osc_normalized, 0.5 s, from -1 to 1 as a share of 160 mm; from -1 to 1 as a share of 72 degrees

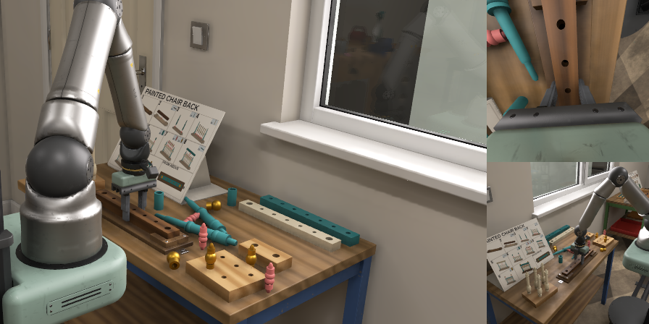R 390 274 29, 0 0 -100, -100 0 0, 38. Base. Camera -441 -921 657, 68 66 -31, 71 -70 7

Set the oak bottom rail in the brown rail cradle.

[0.000, 0.000, -0.009, 0.000, 0.000, 0.000, 0.13, 0.000, 0.000, 0.000]
